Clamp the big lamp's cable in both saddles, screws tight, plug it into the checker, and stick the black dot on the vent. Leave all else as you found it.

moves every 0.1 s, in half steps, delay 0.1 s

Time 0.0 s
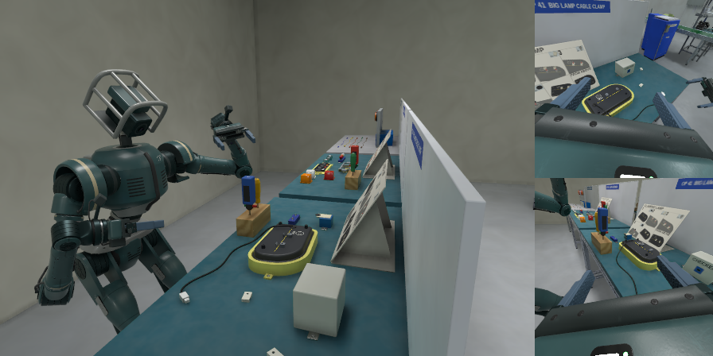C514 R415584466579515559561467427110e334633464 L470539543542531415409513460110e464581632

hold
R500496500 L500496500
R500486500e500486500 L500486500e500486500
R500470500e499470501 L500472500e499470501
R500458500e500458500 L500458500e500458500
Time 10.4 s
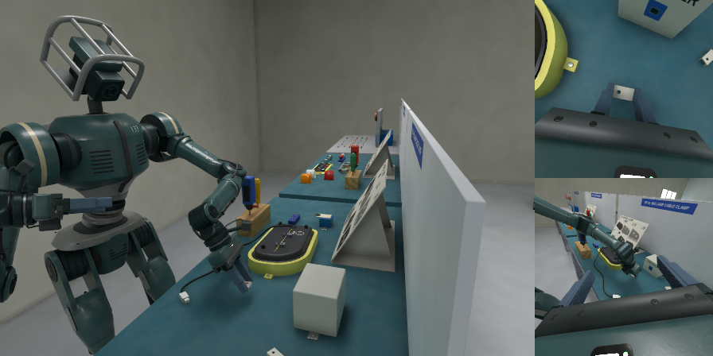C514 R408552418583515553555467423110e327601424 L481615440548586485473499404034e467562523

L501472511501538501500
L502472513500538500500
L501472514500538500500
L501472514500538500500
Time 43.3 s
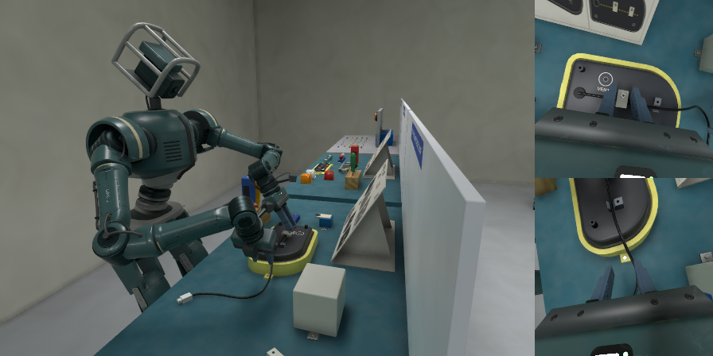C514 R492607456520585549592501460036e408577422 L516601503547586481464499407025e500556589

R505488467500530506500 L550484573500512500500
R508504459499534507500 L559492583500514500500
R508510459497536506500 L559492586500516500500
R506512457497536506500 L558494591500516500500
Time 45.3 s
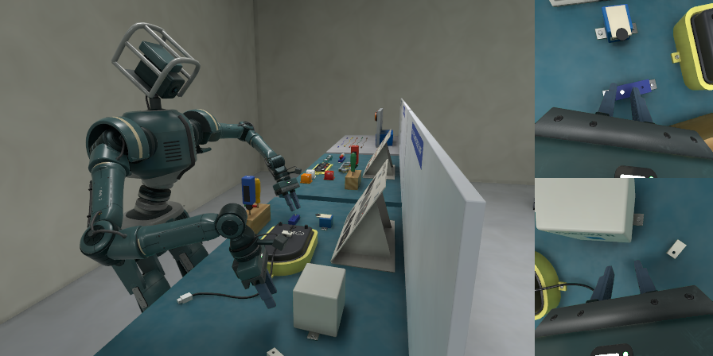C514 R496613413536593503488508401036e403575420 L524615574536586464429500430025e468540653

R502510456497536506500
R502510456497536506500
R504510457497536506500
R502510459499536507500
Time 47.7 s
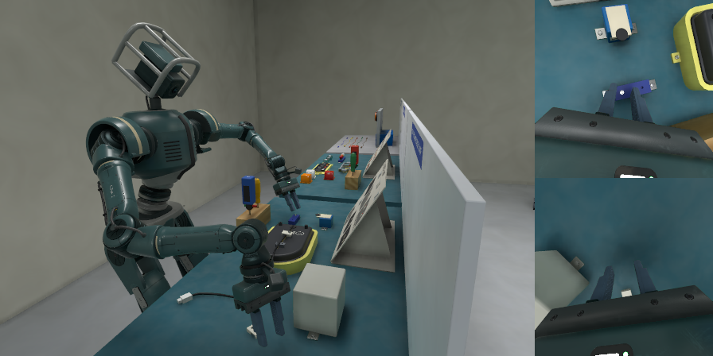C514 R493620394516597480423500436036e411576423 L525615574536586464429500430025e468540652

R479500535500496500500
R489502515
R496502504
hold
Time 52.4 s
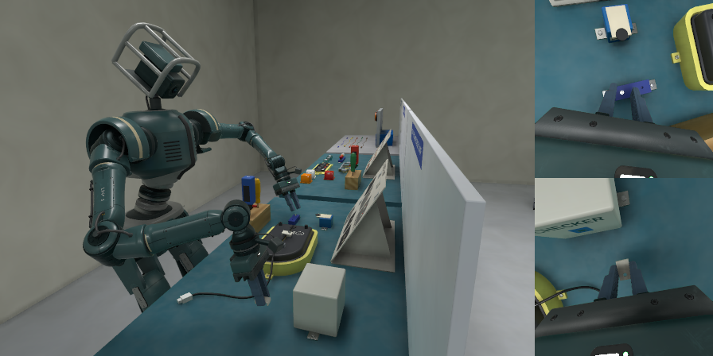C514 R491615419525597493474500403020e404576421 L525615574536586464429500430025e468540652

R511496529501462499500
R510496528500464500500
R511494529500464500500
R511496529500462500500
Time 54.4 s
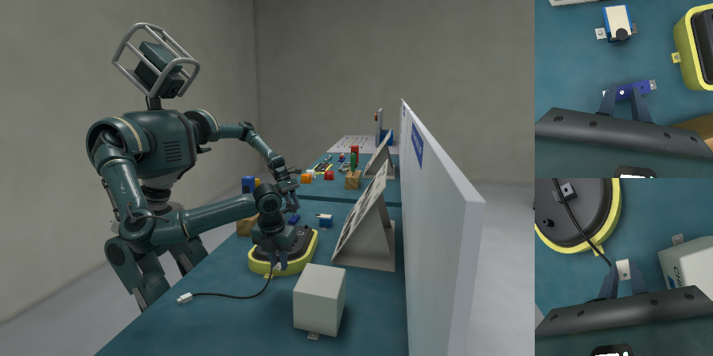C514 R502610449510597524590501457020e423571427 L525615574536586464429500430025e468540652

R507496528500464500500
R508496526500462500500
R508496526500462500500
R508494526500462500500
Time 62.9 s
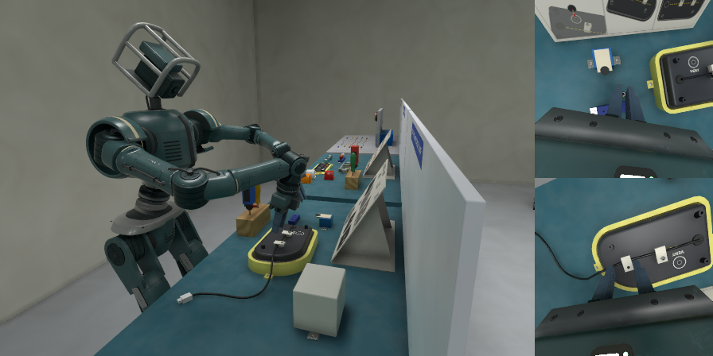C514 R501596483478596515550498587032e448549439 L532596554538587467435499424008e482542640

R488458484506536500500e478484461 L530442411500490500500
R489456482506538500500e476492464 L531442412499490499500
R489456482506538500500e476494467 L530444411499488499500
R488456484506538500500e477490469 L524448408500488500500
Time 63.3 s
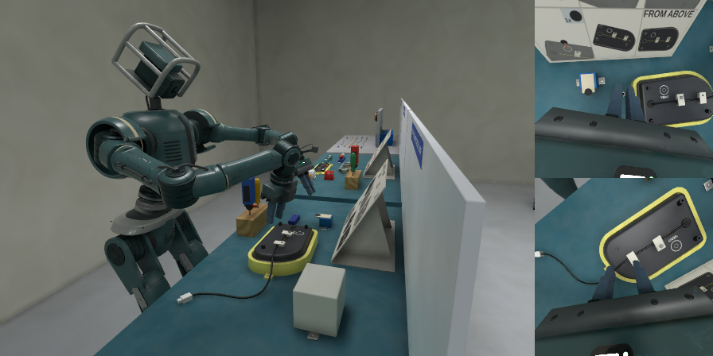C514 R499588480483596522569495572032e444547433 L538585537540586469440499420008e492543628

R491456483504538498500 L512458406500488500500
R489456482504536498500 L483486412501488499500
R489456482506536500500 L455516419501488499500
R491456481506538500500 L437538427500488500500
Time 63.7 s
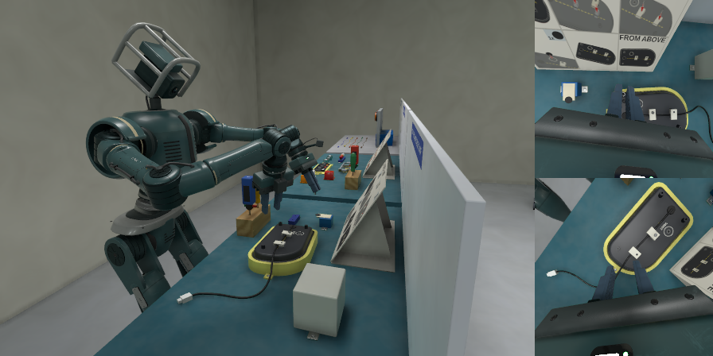C514 R497579476491595529586492551032e438545427 L537579518542587474448500415008e500542608

R491456481504538498500 L429546433499488499500
R491456481504536498500 L426550436500490500500
R489456482506536500500 L426550436500490500500
R491456481506538500500 L427550434500488500500e495526422
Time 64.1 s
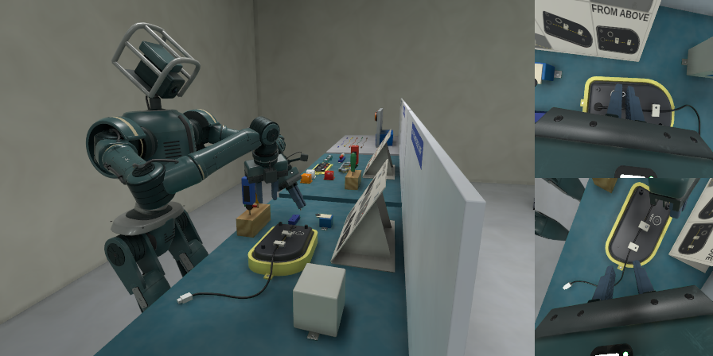C514 R495568472502594534597490522032e431542420 L520590502545587478456499410008e502549589

R491456481504538498500 L429550436500488500500
R491454481504536498500 L432546441500490500500
R491456481506536500500 L438540446500492500500
R492460482506534500500 L454530461500494500500
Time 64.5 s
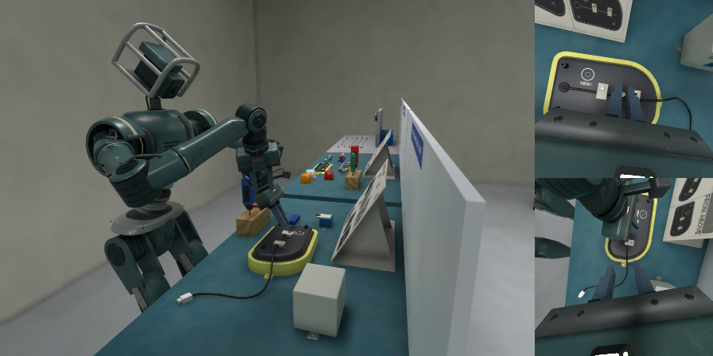C514 R493558468513593536599489494032e426539415 L506600489546587481463500407008e499555572

R492464482503530500500 L473518476500496500500
R495472487503524500500 L488508489
R495482493501514499500 L496502496
R498494496500506500500
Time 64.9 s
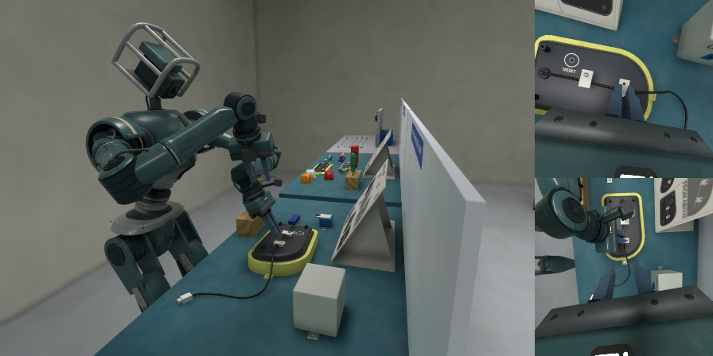C514 R491553465519592535597489477032e423537413 L502603486547587482465500406008e497557568

L500500500
hold
hold
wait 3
L508504497
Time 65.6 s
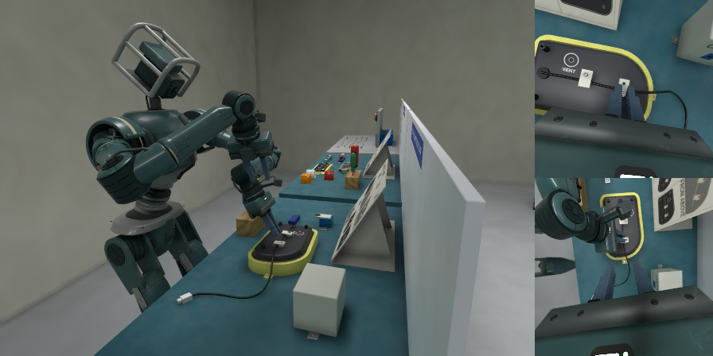C514 R491552465519592534596489476032e422537413 L502603486546587482465500406008e497557568

L517506494
L521510492
L522512490
L515514492
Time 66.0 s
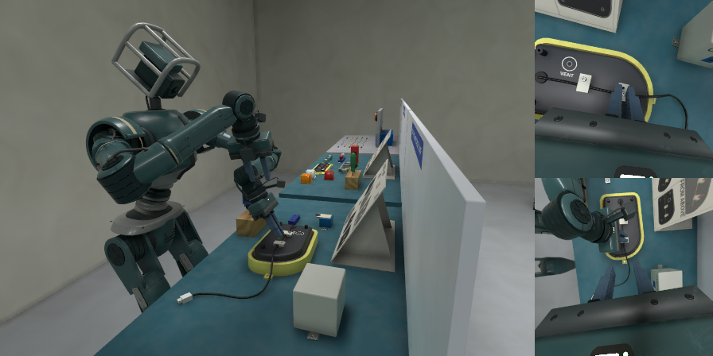C514 R491552465519592534596489476032e423537413 L506604485546587482465500406008e497557567

L508512497
L503510500
L500510500
L500508500
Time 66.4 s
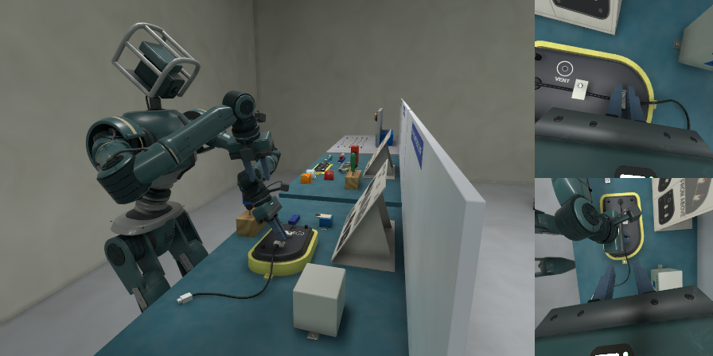C514 R491552465519592535596489476032e423537413 L507606484546587482465500406008e496558567

L500506500
L500504500
hold
hold
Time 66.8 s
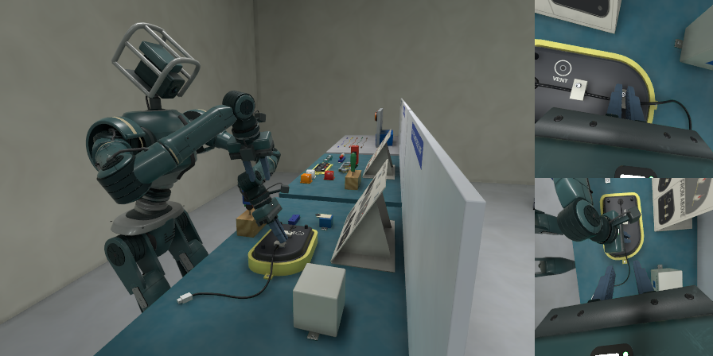C514 R491552465519592535596489476032e423537413 L507608484546587482465500406009e496558567

hold
hold
L500500500500500500514
hold
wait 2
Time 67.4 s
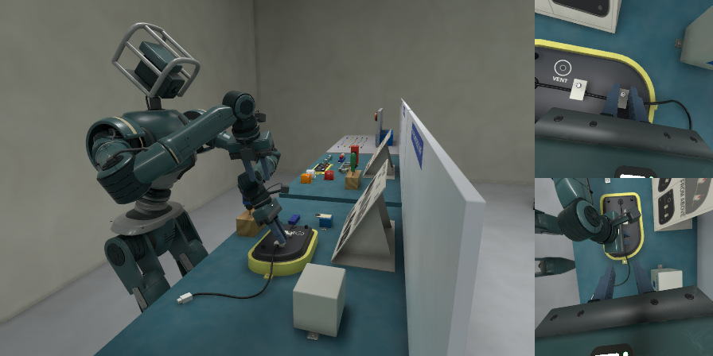C514 R491552465519592535596489476032e423537413 L507608484546587482465500406022e496558567

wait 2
L500494500
L500482500
L502468507501502499497
L505454518504508498500
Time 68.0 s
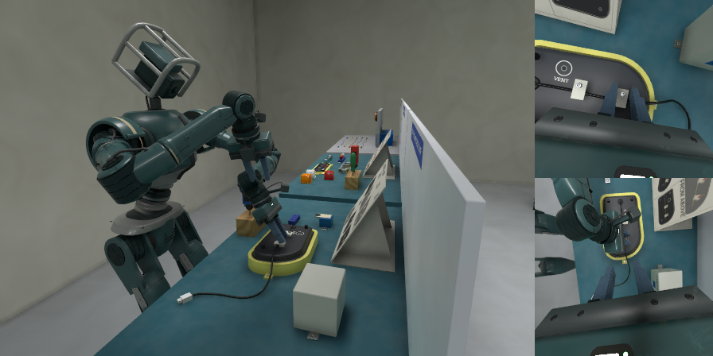C514 R491552465519592535596489476032e423537413 L507606484546587482465500406022e496557567

L512458535508514497500
L517478553515520495500
L522494565519526493500
L523498572519528493500
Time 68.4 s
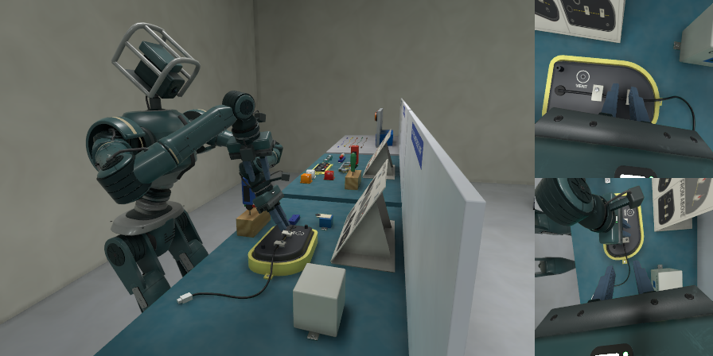C514 R491552465519592535596489476032e422537413 L509599491547587483456506410019e500553573

L523496572519530493500
L522498574519530493500
L523498572519528493500
L525498574522528493500
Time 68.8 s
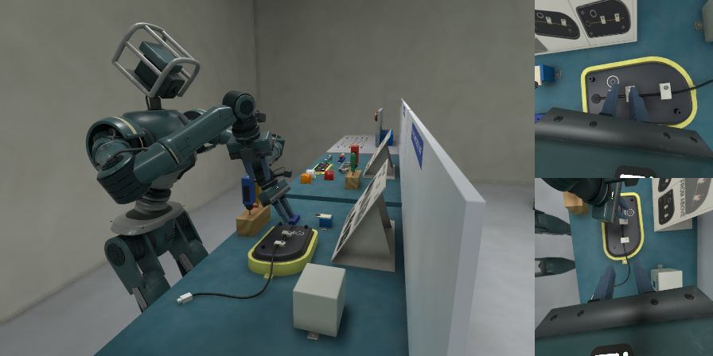C514 R491552465519592535596489476032e422537413 L515598508549586485437523426019e502547591

L523498572522530493500
L523496572519530493500
L524498575519528493500e489474571
L524496575521528492500e486472569
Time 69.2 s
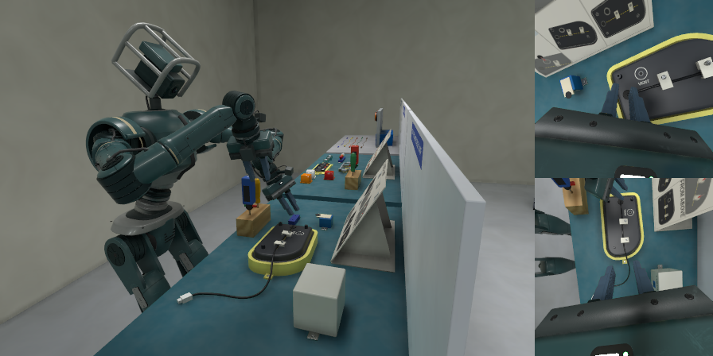C514 R491552465519592535596489476032e422537413 L519598521550586487426535443019e501544602

L523498572521530492500e482476567
L523498572519530493500e478478563
L523498572521528495500
L523496572521528492500
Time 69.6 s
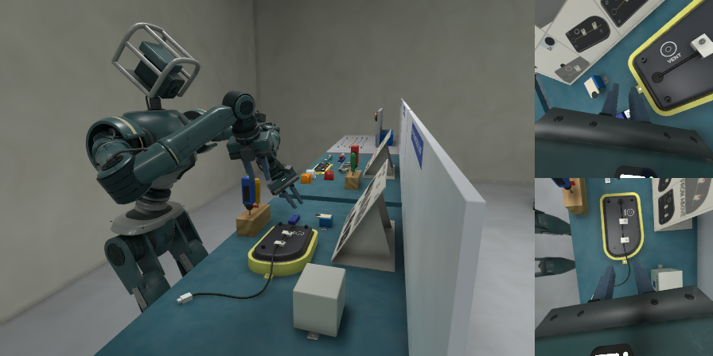C514 R491552465519592535596489476032e423537413 L525597539553584489418547469019e496537620

L523496572521530492500
L525496574519530493500
L522498571519528493500
L522498565519526493500
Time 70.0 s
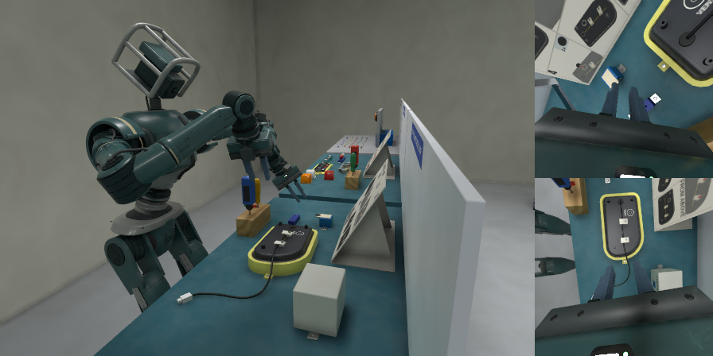C514 R491552465519592535596489476032e423537413 L529596553555583490416554491019e491535631

L517498550515520495500
L512498535510514498500
L505498518504508498500
L503500508
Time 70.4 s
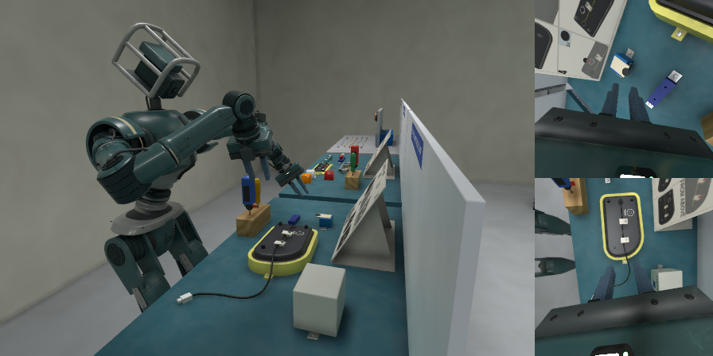C514 R491552465519592535596489476032e423537413 L533596564556582490419557510019e484534640

hold
hold
hold
B500501499
B500505497
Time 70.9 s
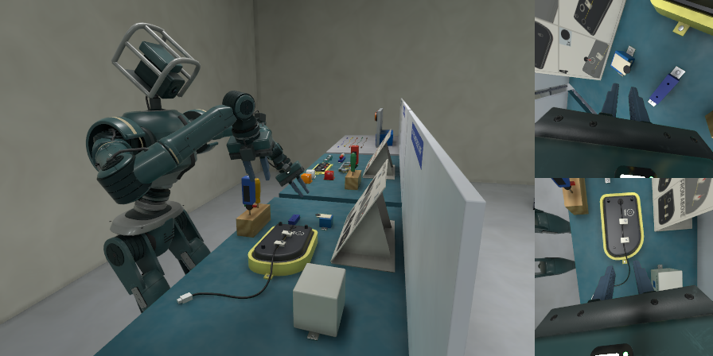C514 R491552465519592535596489476032e423537413 L533596565557582490419558511019e483534641

B499511494
B498517490
B498522487
B498526484
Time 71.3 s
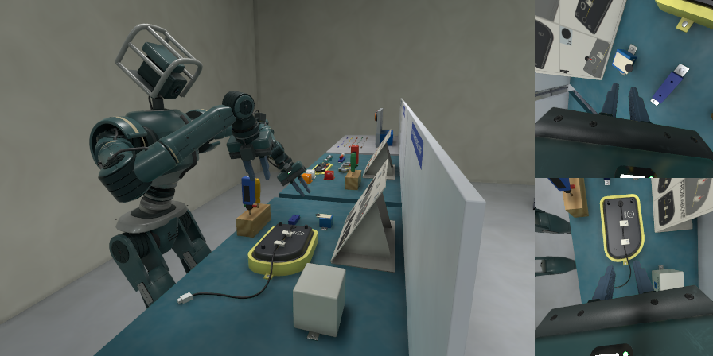C514 R491552468520592534596489473032e421537419 L536596567557582489419558513019e488534644

L500500500 B498530482
B498533480
B498535479
B498537478
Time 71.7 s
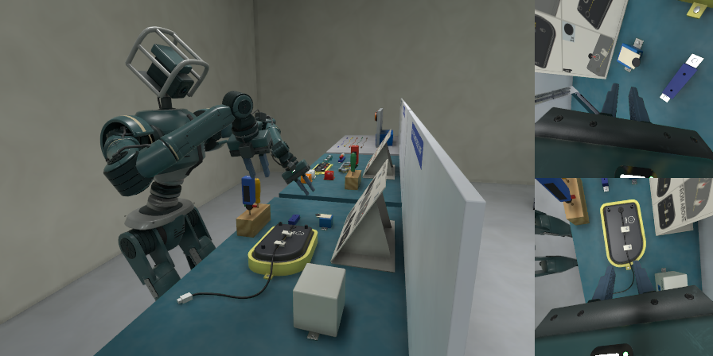C514 R491552476522592533594489468032e418537430 L541596572556582485420558518019e498534652

B497538477
B497537478
B498535479
R500500500 B498533480
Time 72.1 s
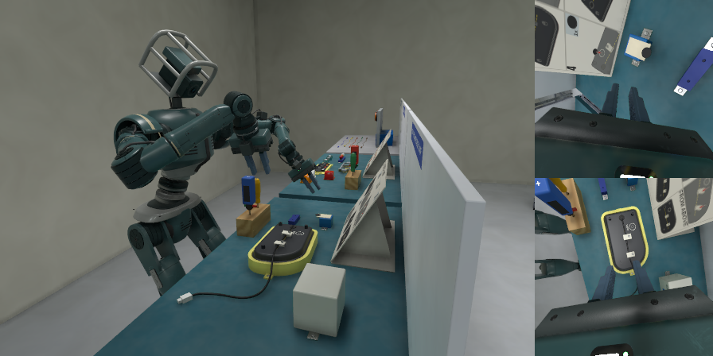C514 R492552485524592531592489462032e416537444 L548596577555582482422558523019e510534660

B498530482
B498526485
B498521487
B499516490
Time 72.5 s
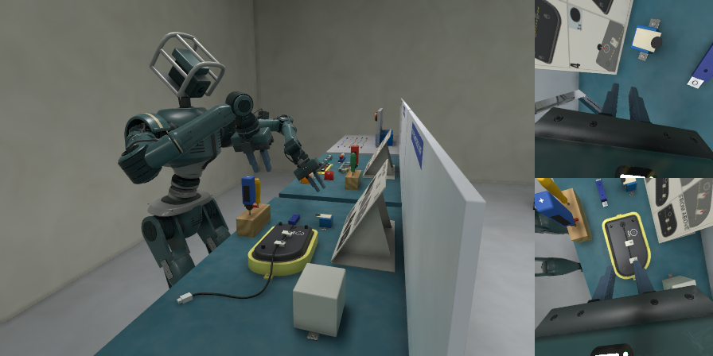C514 R493552491526592530590489458032e415537454 L553596581554582479423558527019e519534665

B499510493
B500505497
hold
hold
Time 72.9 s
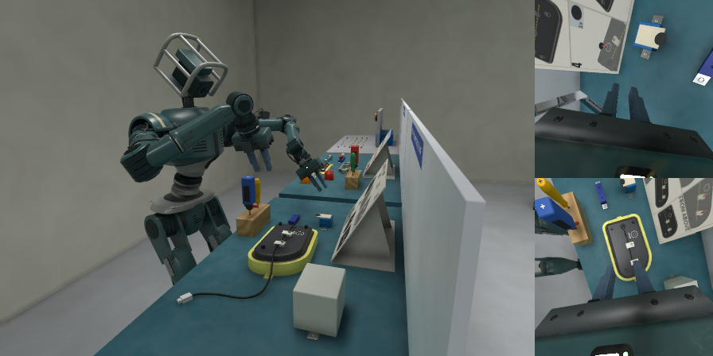C514 R493552492526592530589489456032e415537456 L555596581553582479423558528019e521534666

hold
hold
R496504513499500501532 L494508492
R491508527496500504500 L488520481
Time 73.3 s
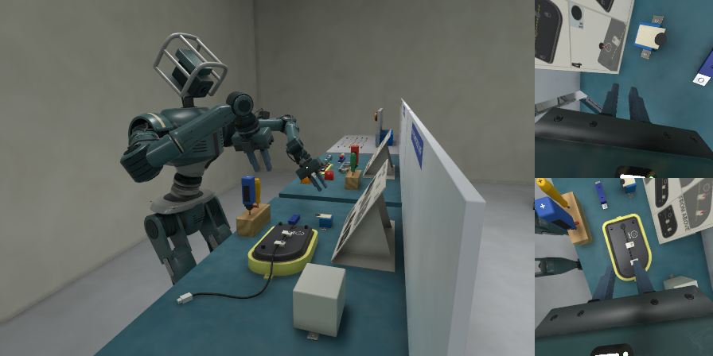C514 R493552493526592529589489456037e415537456 L554596581554582478423558528019e522534665

R484514553490498508500 L476538464
R478518575486498509500 L468552449
R472524591485496511500 L463560442
R469526596485496513500 L463560445
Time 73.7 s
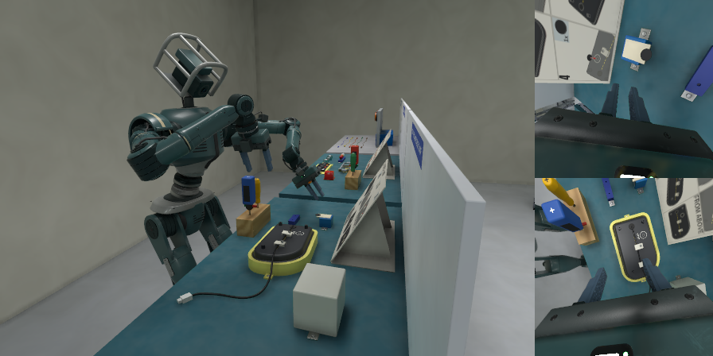C514 R488556508519596522591491459064e421536458 L548606571553582479423557528019e527539654

R470526599485496513500 L471546458501500499500
R470524602485498513500e564464531 L482528473
R470526602485498513500e570460542 L492512488500500500500
R470524599485496513500e573466550
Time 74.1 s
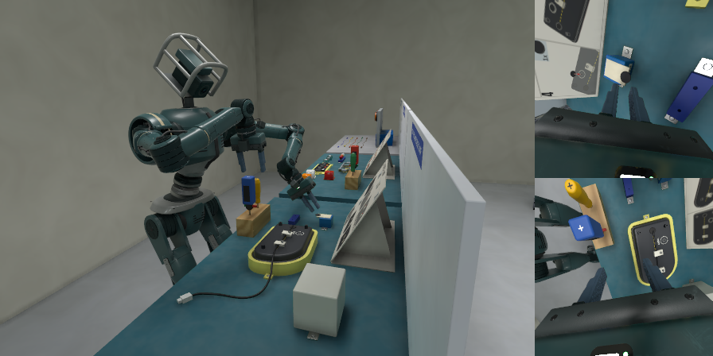C514 R483561526511599512592495461064e431533463 L544613565554582479423558528019e529544646

R469524594485496513500e571460556
R473520583486498512500e565458562
R482514562490498508500
R489510539496498504500
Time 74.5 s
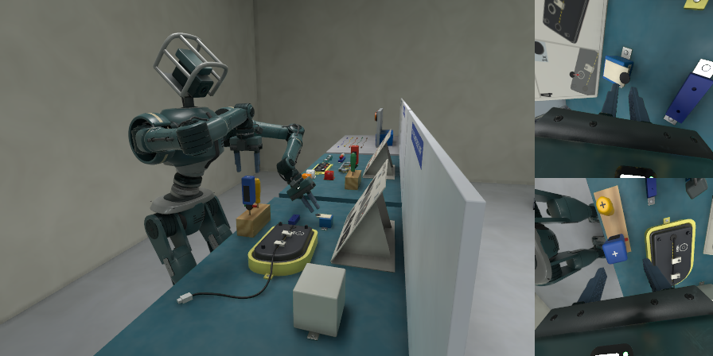C514 R477566547501600501593499464064e449523477 L544613565554582479423558528019e529544645

R495504517499500501500
hold
hold
hold
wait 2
